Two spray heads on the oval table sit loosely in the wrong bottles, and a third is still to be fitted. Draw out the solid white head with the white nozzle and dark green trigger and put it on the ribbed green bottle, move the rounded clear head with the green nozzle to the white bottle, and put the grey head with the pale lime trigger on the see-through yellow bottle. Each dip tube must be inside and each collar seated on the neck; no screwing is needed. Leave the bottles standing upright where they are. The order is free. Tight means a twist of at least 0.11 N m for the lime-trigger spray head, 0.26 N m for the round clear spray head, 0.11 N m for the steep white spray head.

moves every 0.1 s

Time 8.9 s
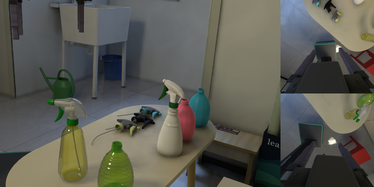C518 R406537491500600500522500403080e386425446 L443538553500600500523500403080e402484615

R499499501 L499499501
R499499502500501500500
R500499505502504500500
R501498510504508501500
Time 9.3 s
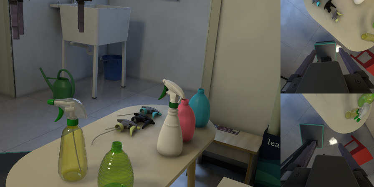C518 R407537492499600502518502402080e386425446 L443538553500600500523500403080e402484615

R503497516507514501500
R507496523509520502500
R510494529512526503500
R514490535515532505500
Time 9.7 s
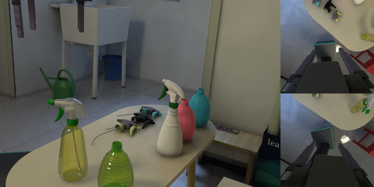C518 R410536501499599515490515402080e386428445 L443538553500600500523500403080e402484615

R520486539518537507500
R526482543520541509500
R534476545523545511500
R542469545526548515500
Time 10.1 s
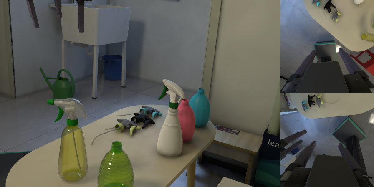C518 R422528519504590543433535434080e386434443 L443538553500600500523500403080e402484615

R549463542529551519500
R557458537532553523500
R564453529535554527500
R574451520538555529500e508526499
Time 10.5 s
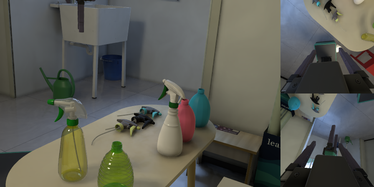C518 R451507535527563573405507529080e389443442 L443538553500600500523500403080e402484615

R585450508542557528500e511530502
R590452495545558528500e512528503
R588458483547556530500e517527506
R582466475550553531500e521526509
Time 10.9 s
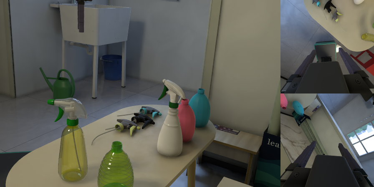C518 R489489530567534566467435568080e394454443 L443538553500600500523500403080e402484615

R574476470552550532500e525523513
R565485468553548531500e526518515
R554497468551546531500e527513517
R543506471550544529500e526510518
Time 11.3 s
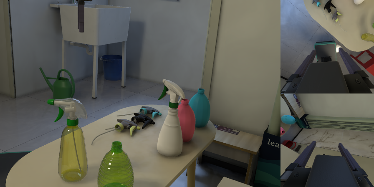C518 R516485516588532534535406496080e404462449 L443538553500600500523500403080e402484615

R532513476547543527500e527506520
R522516481543542525500e528501522
R512517487539541523500e527498523
R504517492535540521500e524496523
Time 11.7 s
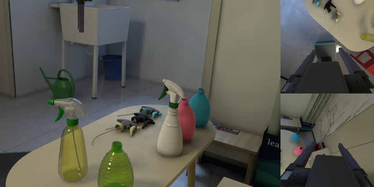C518 R525493508585552505535450421080e416463457 L443538553500600500523500403080e402484615

R497515495530538519500e523492523
R492512498525536517500e520490522
R488508500520533514500e518488521
R486504501516531512500e515488520
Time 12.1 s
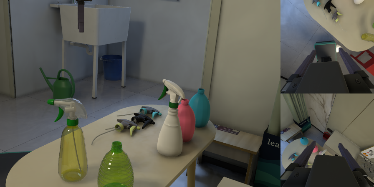C518 R522498507568572487494487401080e424458466 L443538553500600500523500403080e402484615

R485501501513529510500e514489520
R484499502510525508500e511490517
R485497502507521506500e508491514
R486496501505518505500e506492512
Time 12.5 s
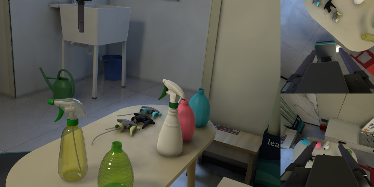C518 R516498508553581476459499409080e429454472 L443538553500600500523500403080e402484615

R488496501503514504500e506492511
R491497501502510503500e505494509
R494497501501506501500e503496505
hold
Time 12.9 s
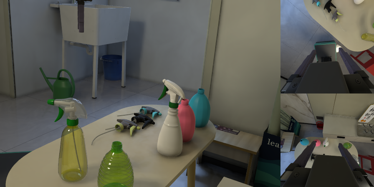C518 R513497508546584471448500415080e430451475 L443538553500600500522500403080e402484615

hold
R499499500500500500500
hold
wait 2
R498498501
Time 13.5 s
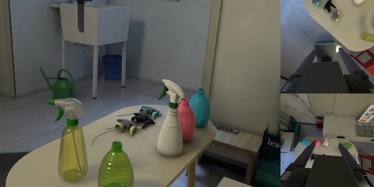C518 R513497508546584471447500415080e430451475 L443538553500600500523500403080e402484615

R497498501
R497498501
hold
hold
hold
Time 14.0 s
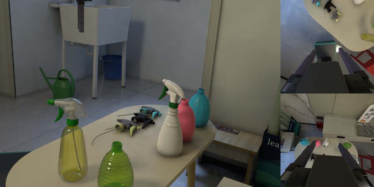C518 R513497508546584471447500415080e430451475 L443538553500600500523500403080e402484615

R499500501 L499501500
R499504501e501506502 L499505500e500505499
R498509501e501512502 L498510500e500511500
R498514500e501516502 L499514501e500515500
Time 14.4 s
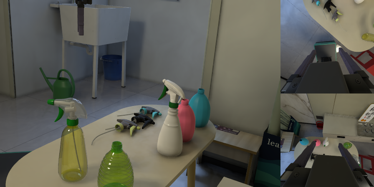C518 R513500508546584471447500415080e430453475 L442542553500600500522500403080e402487615

R499518500e501518502 L499518501e500518500
R499522501e501521502 L499522501e500520500
R499523501e501523502 L499524501e499522500
R499521501e501522502 L499521500e500521499
